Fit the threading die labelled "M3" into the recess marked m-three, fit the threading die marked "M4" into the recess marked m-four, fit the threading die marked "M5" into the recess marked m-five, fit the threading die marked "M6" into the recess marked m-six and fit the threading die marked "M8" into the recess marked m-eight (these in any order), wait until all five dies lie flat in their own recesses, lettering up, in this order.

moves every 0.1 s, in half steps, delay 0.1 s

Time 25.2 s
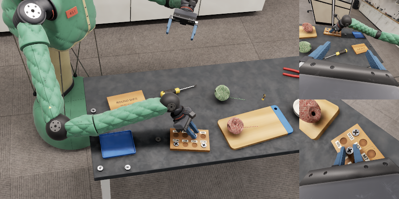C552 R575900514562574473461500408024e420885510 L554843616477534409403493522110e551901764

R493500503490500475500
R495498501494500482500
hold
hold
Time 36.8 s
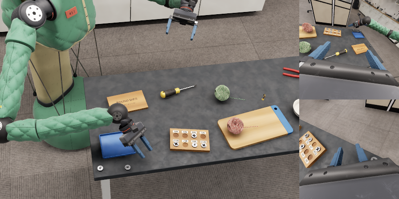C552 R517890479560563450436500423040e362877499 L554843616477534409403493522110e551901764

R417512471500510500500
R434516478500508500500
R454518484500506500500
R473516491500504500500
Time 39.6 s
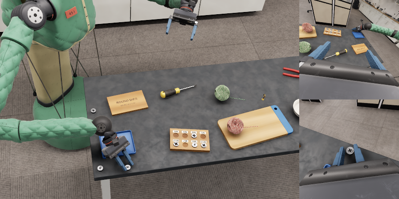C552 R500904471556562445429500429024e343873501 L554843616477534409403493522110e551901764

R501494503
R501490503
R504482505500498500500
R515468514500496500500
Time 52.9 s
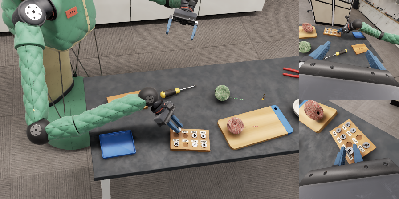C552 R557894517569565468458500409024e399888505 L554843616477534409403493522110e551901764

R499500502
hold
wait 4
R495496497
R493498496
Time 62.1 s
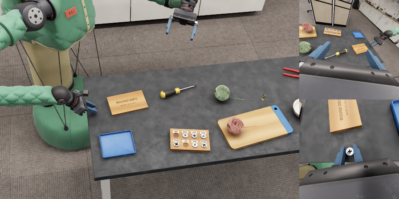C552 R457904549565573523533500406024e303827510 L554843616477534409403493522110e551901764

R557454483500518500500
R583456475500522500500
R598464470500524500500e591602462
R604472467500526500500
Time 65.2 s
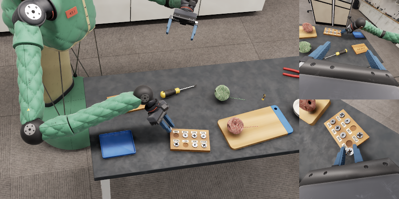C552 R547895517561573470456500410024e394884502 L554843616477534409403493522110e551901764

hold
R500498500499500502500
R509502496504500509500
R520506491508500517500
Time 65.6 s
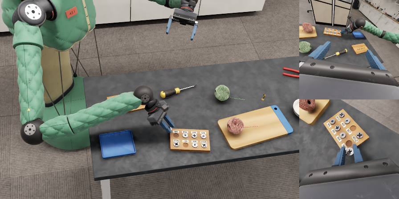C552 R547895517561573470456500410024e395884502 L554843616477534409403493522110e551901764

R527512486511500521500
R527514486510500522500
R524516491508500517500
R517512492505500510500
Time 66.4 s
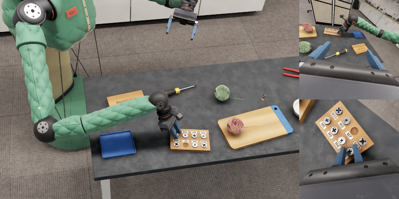C552 R555901513546586477457499410024e408882504 L554843616477534409403493522110e551901764

R501500498496500488500
R498498499491500480500e478512498
R495498501488500477500
R495498501488500477500
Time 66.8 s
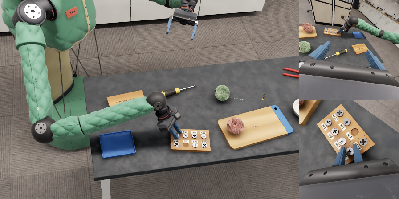C552 R556901513554580474456499410024e406883504 L554843616477534409403493522110e551901764

R496498502493500484500
hold
hold
hold
hold
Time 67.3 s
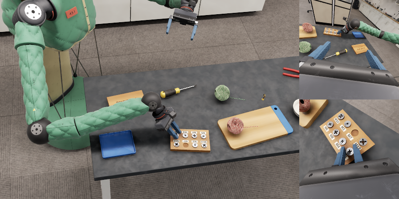C552 R555901513560574471456500410024e401885504 L554843616477534409403493522110e551901764

R497498501500500500514
R497498501500500500507
hold
hold
hold
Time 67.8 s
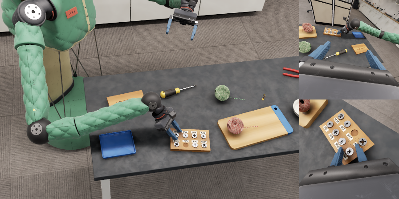C552 R555901513561574471456500410031e401885504 L554843616477534409403493522110e551901764

hold
R498496499
R498490499
R495472501500500500540
R487448506500500500540
R470430515500500500540
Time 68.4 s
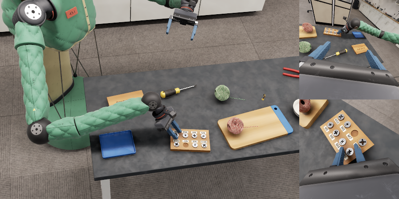C552 R555899513560574471456500410031e401884504 L554843616477534409403493522110e551901764

R450422524500500500540
R437426530500500500540
R428432533500500500539
R430444535
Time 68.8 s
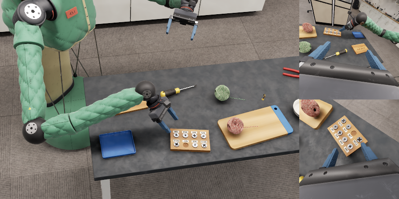C552 R548887516560574470456500410071e396879501 L554843616477534409403493522110e551901764

R435454530
R449468525
R464478518
R477486512
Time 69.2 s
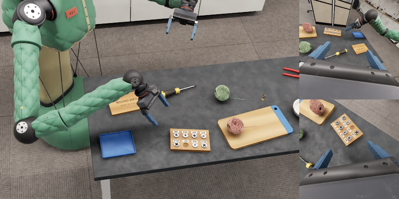C552 R534876524561574470456500410110e389876498 L554843616477534409403493522110e551901764

R487490506
R493494503
hold
hold
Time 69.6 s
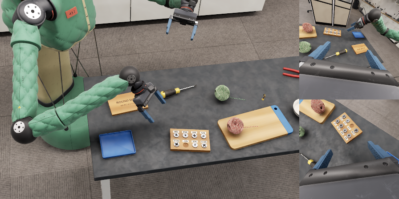C552 R531874525560574471456500410110e387875498 L554843616477534409403493522110e552901764

hold
hold
hold
hold
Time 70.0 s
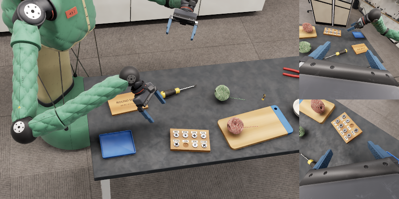C552 R531874525560574471456500410110e387875498 L554843616477534409403493522110e552901764

R497498501
hold
hold
R499496502
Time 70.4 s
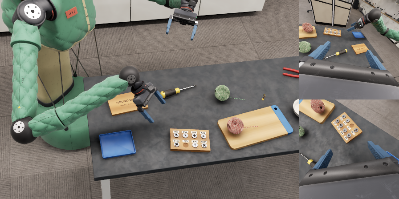C552 R530874525560574471456500410110e387875498 L554843616477534409403493522110e551901764

hold
hold
hold
hold
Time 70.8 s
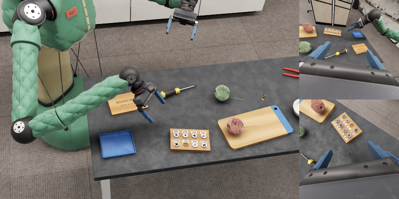C552 R531874525560574471456500410110e387875498 L554843616477534409403493522110e551901764

hold
hold
hold
hold
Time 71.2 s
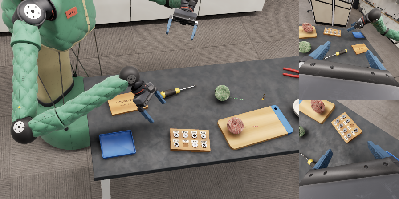C552 R531874525560574471456500410110e387875498 L554843616477534409403493522110e551901764

done
